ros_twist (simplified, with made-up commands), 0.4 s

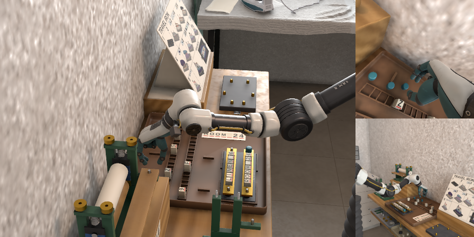R 644 -446 926, 0 0 -100, 85 -53 0, 28, tips 15 25 124, 24 68 125, 6 69 125, -10 40 66, -22 39 60. Base. Camera 1065 734 1874, -33 -77 -54, -92 40 -1

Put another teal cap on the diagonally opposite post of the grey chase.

twist: {linear: {x: 0.013, y: -0.002, z: -0.042}, angular: {x: -0.01, y: 0.00, z: 0.02}}
gripper: {position: 0.028}
thumb: {thumb_x: 0.000, thumb_y: 0.000, thumb_z: 0.000}
index: {index_x: 0.000, index_y: 0.000, index_z: 0.000}
middle: {middle_x: 0.000, middle_y: 0.000, middle_z: 0.000}
ring: {ring_x: 0.000, ring_y: 0.000, ring_z: 0.000}
little: {little_x: 0.000, little_y: 0.000, little_z: 0.000}
cmd_vel: {linear: {x: 0.000, y: 0.000}, angular: {z: 0.000}}
